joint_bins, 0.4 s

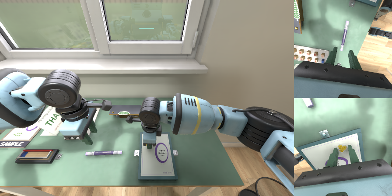R joints 109 15 -89 95 77 -89 -6, 478 -13 23, 0 0 -100, 100 -6 0, 31. L joints 122 49 -84 122 92 -95 -16, 439 200 143, 1 0 -100, -100 -1 -1, 36. Torso joints 328. Base. Camera 224 0 499, 77 0 -64, 0 -100 0

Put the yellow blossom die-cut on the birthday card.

129 128 129 129 130 126 128 73 128 128 128 128 128 128 128 84 128 128 128 128
